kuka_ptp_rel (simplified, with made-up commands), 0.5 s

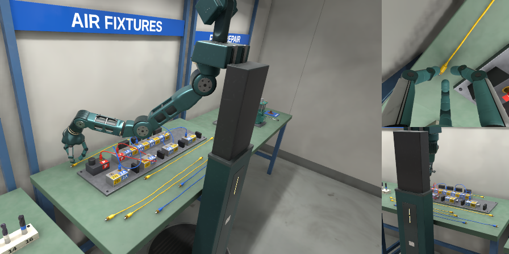R joints -43 41 62 -20 -68 -148, 525 365 44, 0 0 -100, -97 -22 0, 27, tips 0 -22 152, 18 11 153, -19 11 153. Torso joints 673. Base. Camera -463 875 730, 50 -76 -41, -80 -59 12

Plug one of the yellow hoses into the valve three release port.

PTP_REL {A1 -0.40, A2 0.69, A3 -5.45, A4 -2.70, A5 2.60, A6 5.47}
GRIP(26.7)
